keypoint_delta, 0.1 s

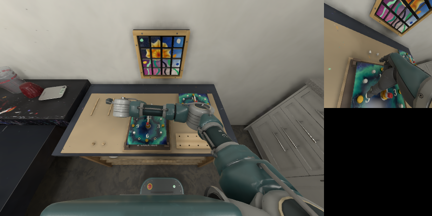R -134 561 363, 0 100 -1, 42 1 91, 72, tips 15 -12 123, 15 105 124, 6 43 74, -10 40 66, -21 39 60. Base. Head 0 54. Camera 1455, 0 81 59, 100 0 0

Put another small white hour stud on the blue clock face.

R501499503505501503497501497t500504502i500498501m500500501r500500500l500500500
